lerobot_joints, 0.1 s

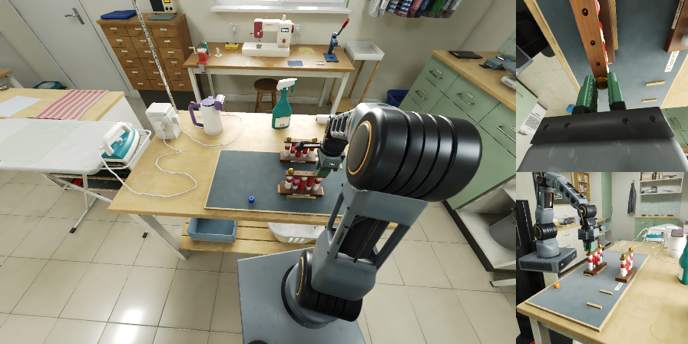R joints 23 10 118 0 52 -100, 407 -148 152, 0 0 -100, 97 -22 0, 19. Torso joints 510. Base. Camera 15 154 672, 63 -10 -77, -16 -99 0
{"j1.pos": 23.0, "j2.pos": 9.6, "j3.pos": 117.9, "j4.pos": -0.1, "j5.pos": 52.4, "j6.pos": -100.0, "grip.pos": 20, "t1.pos": 509.7, "forward.pos": 0.0, "left.pos": 0.0, "turn_left.pos": 0.0}

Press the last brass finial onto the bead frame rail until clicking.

{"j1.pos": 23.0, "j2.pos": 10.3, "j3.pos": 118.1, "j4.pos": -0.1, "j5.pos": 51.5, "j6.pos": -100.0, "grip.pos": 14, "t1.pos": 509.6, "forward.pos": 0.1, "left.pos": 0.0, "turn_left.pos": 0.0}
